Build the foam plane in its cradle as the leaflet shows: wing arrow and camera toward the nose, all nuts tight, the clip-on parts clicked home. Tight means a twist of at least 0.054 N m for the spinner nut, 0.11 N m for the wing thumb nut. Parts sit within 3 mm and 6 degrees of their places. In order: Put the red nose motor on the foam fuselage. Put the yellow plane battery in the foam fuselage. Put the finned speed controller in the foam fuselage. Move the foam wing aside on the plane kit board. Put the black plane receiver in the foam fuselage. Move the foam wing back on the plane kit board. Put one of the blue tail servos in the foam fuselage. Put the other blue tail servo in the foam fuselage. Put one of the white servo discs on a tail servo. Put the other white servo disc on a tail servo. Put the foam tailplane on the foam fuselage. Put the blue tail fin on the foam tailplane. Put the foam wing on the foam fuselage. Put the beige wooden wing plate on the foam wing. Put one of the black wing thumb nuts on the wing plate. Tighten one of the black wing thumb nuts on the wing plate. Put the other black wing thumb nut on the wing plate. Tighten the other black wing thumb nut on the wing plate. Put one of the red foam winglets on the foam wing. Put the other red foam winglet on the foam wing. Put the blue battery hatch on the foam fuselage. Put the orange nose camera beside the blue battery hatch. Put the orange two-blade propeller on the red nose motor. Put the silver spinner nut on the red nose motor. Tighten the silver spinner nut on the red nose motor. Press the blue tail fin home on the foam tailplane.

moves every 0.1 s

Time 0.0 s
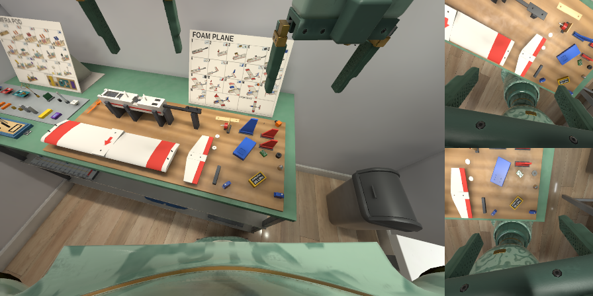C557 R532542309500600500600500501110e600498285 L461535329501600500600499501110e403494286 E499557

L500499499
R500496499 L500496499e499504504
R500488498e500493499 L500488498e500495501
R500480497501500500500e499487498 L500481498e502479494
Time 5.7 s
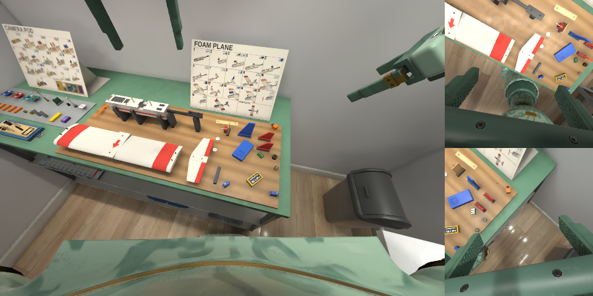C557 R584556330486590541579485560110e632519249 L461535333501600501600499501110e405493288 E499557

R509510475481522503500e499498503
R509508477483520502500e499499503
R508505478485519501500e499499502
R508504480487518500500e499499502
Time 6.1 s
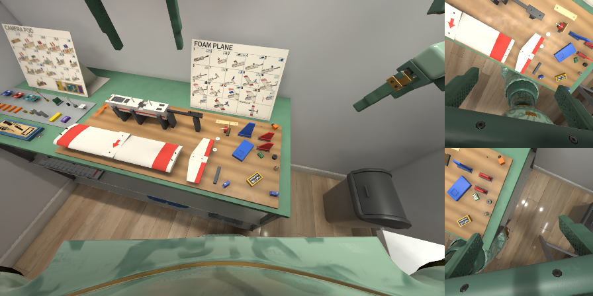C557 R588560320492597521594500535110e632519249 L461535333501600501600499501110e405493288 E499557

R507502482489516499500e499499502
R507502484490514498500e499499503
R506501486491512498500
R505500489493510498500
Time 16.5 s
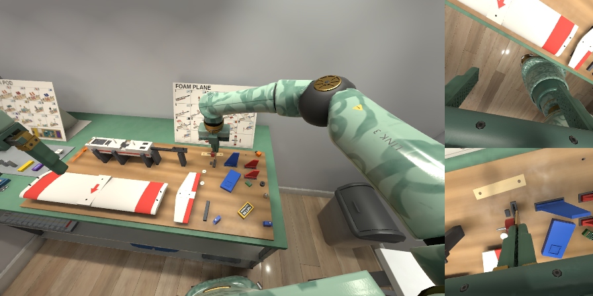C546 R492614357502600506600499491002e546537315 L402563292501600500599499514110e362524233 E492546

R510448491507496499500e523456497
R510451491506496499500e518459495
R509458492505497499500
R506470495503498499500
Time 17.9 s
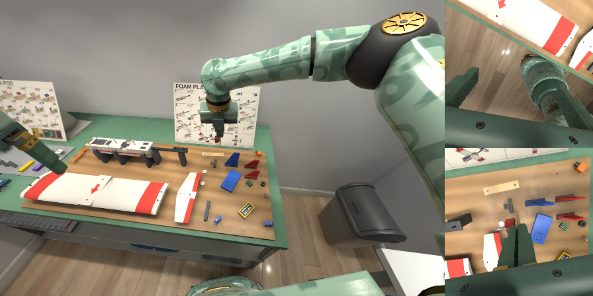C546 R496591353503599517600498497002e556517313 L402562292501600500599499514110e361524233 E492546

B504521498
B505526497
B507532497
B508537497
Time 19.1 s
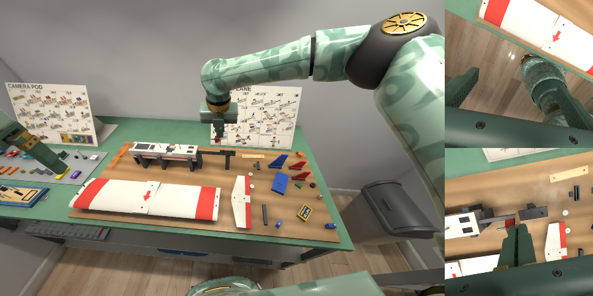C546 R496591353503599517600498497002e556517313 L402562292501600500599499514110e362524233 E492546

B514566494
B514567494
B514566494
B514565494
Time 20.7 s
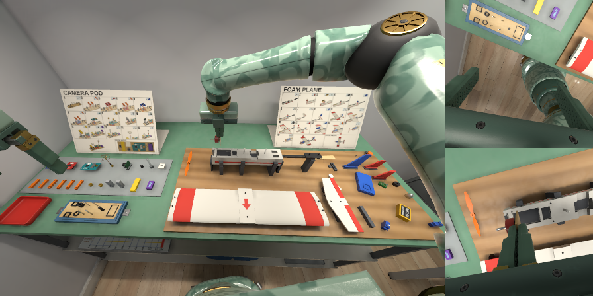C546 R496591353503599517600497497002e557517312 L402563292501600500599499514110e362524233 E492546

B503513499
hold
hold
hold
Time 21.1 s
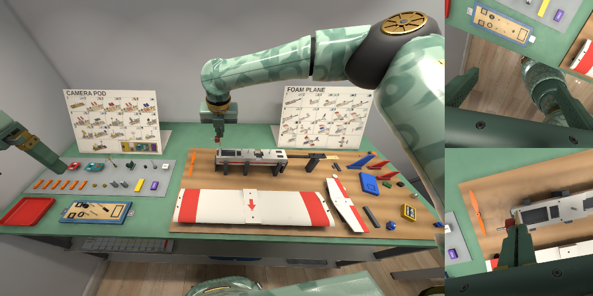C546 R496591353503599517600498497002e557517312 L402562292501600500599499514110e362524233 E492546

hold
hold
hold
hold
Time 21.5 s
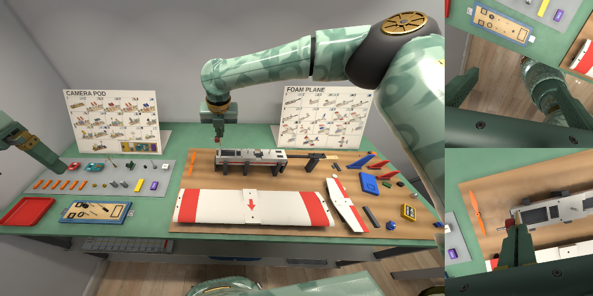C546 R496591353503599517600498497002e557517313 L402562292501600500599499514110e362524233 E492546

R499504498
R497509497
R496513497
R496515497
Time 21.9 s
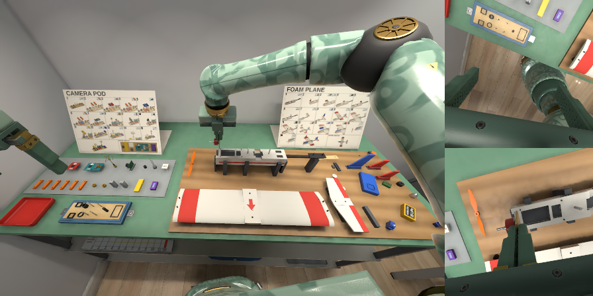C546 R495594352503599517600498497002e556518313 L402562292501600500599499514110e362524233 E492546

R497513497500500501500
R497510498
R499505499
R499502499
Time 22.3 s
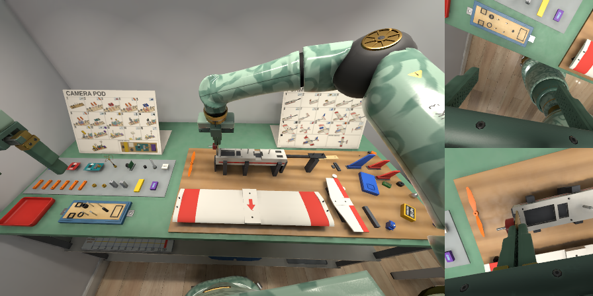C546 R494599351502599517600498497002e555521314 L402562292501600500599499514110e362524233 E492546

R500500499
hold
hold
R500500500501500500500
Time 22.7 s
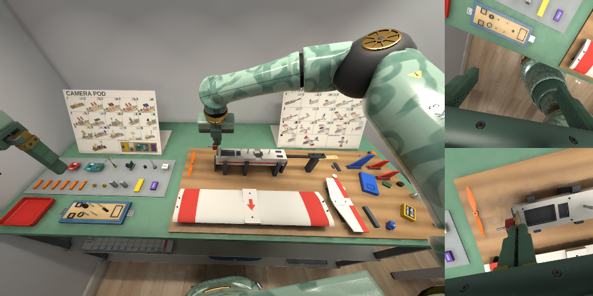C546 R494599351502599517600498497002e555521314 L402562292501600500599499514110e362524233 E492546

R499502500
R499504499
R499505499
R500506499
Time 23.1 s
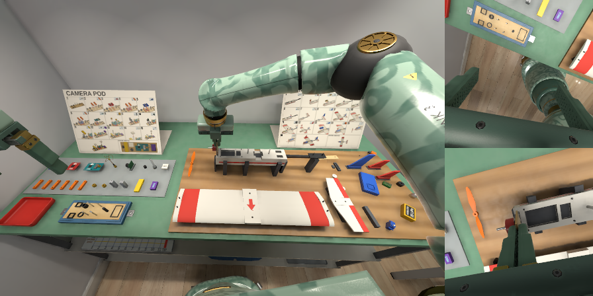C546 R493601351502598517600498497002e554522314 L402562292501600500599499514110e362524233 E492546

R501507499
R502505500
R502501500501500501500
R502499499
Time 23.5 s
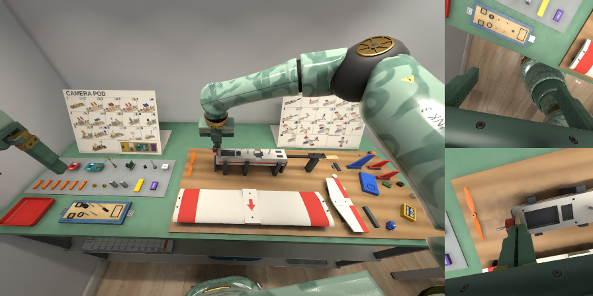C546 R494603351501598518600499497002e555523314 L402562292501600500599499514110e362524233 E492546

R501499498
R501499497
R500499497499500499500
R500500498498500499500
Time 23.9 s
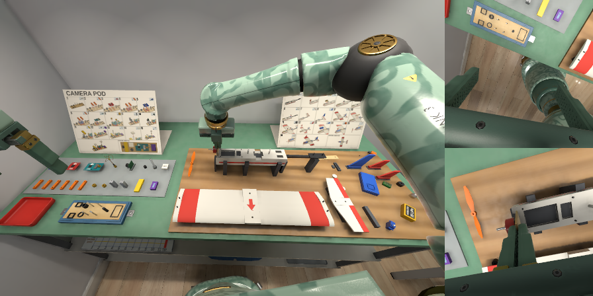C546 R494603350502598517600499497002e555523314 L402562292501600500599499514110e362524233 E492546

R500500499496500500500
R501501501493500500500
R501501502492500500500
R500502503491500500500
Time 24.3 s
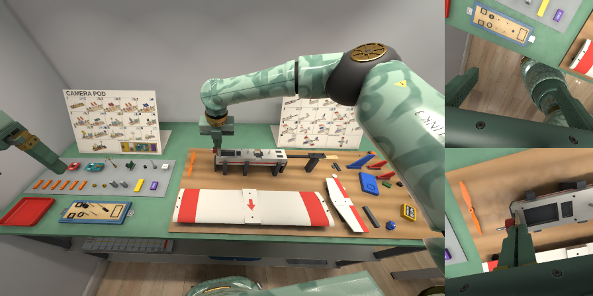C546 R494603351502600508600499497002e554525315 L402562292501600500599499514110e362524233 E492546

R500501503491500500500
hold
hold
R501499499500500500500
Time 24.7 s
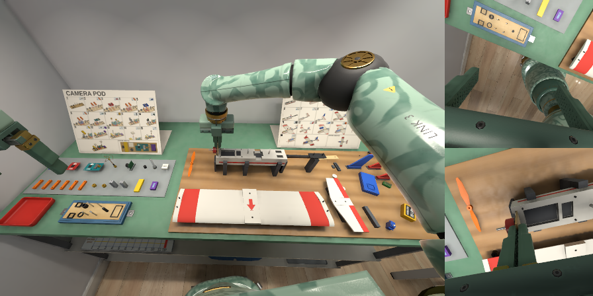C546 R494604352502600501600498498002e552528315 L402562292501600500599499514110e362524233 E492546

hold
R500500500
R500501500
R500503500
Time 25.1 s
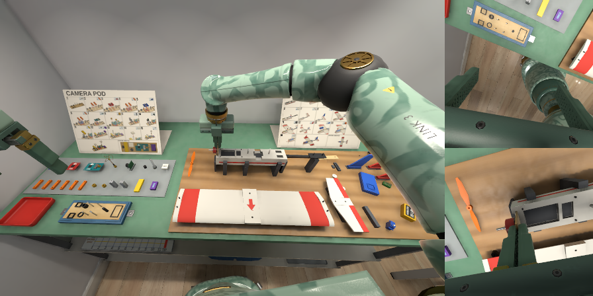C546 R494604352502600501600498498002e552528315 L402562292501600500599499514110e362524233 E492546

R500508500
R500512499
R500515499
R500515500
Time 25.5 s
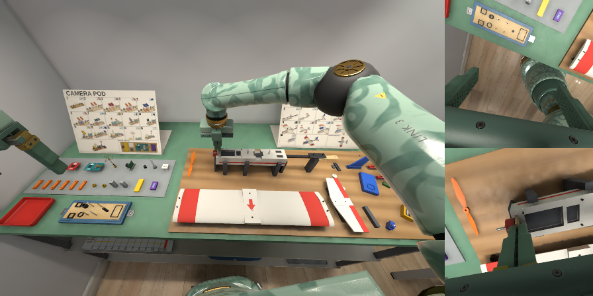C546 R494610352502600501600498497002e552531315 L402562292501600500599499514110e362524233 E492546

R500513500
R500509500
hold
hold
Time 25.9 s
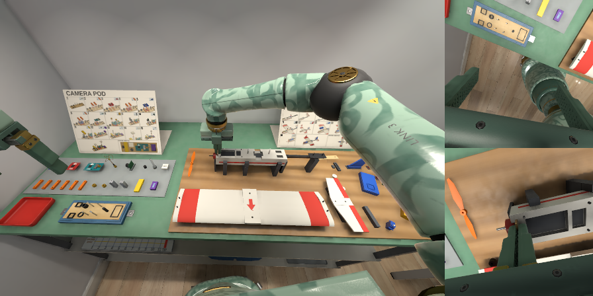C546 R494613352502600501600498498002e551534316 L402562292501600500599499514110e362524234 E492546

hold
hold
R500500499500500500540
R500500499500500500540
R500500500500500500538
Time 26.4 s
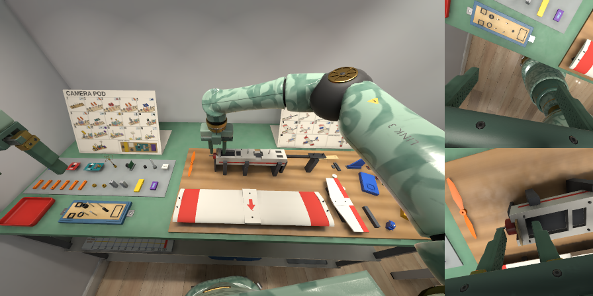C546 R494613352502600501600498498038e551534316 L402562292501600500599499514110e362524233 E492546

R501500500
hold
hold
R500498499
R500495499
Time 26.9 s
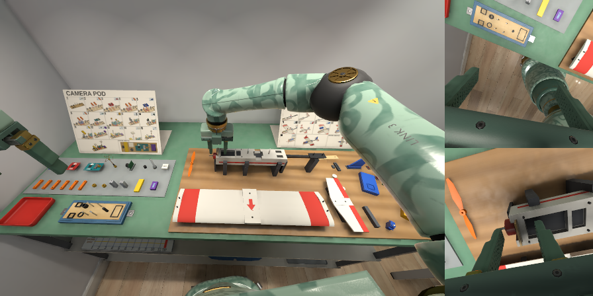C546 R494613352502600501600498497045e551534316 L402562292501600500599499514110e362524233 E492546

R505491499
R513486498500501500500
R525483497500502500500
R538482496500504500500e536479496
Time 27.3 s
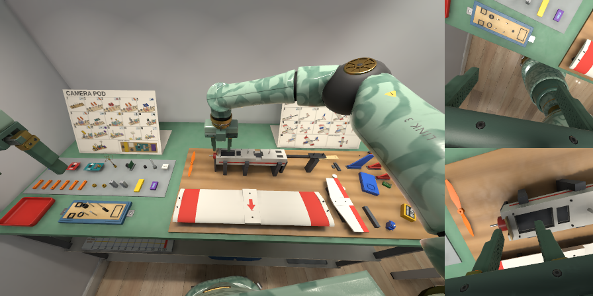C546 R499608351502600501600498496045e557530315 L402562292501600500599499514110e362524233 E492546

R550484494500505500500
R559488493500505500500
R564493492499506500500
R567497492499506500500
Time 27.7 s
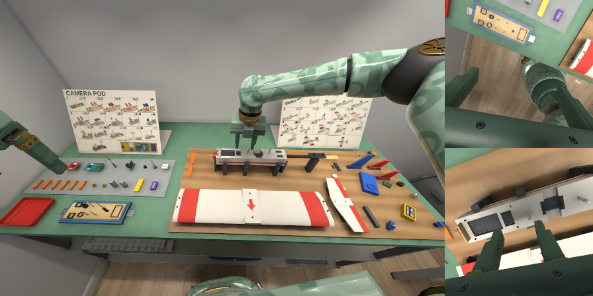C546 R522603348501600501599499488045e579523311 L402562292501600500599499514110e362524233 E492546

R567500492499506500500
R567501492500506499500
R567502493500507499500
R567504493500506499500
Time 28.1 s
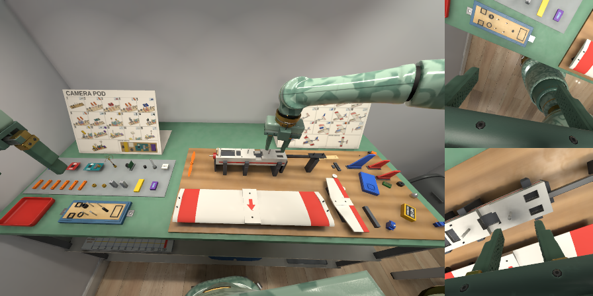C546 R550603345501600501598499479045e602524300 L402562292501600500599499514110e362524233 E492546

R567506492499506500500
R566508492500506500500e539517464
R567509492500506499500e534518465
R567509493500506499500
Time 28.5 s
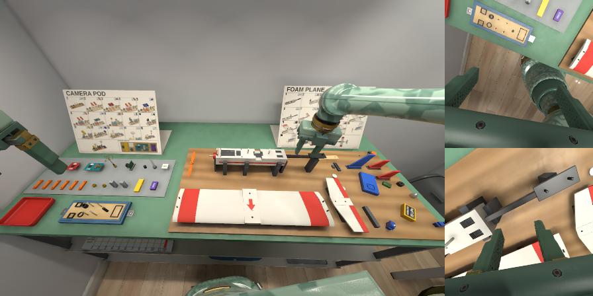C546 R578606342500600501596500471045e619530285 L402562292501600500599499514110e362524233 E492546

R567509493500506499500
R566510493500507499500
R566512493500507499500
R564514493500506499500
